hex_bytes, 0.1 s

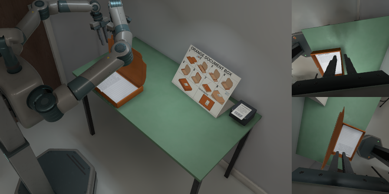R -168 1080 1448, -2 100 4, -55 2 -84, 14. L -276 1221 1642, 20 95 -23, 71 2 70, 30. Base. Camera 2223, 1 74 68, 100 -1 0

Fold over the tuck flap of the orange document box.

7DE76A8117EF814865E3A800800800800800800C39800800800
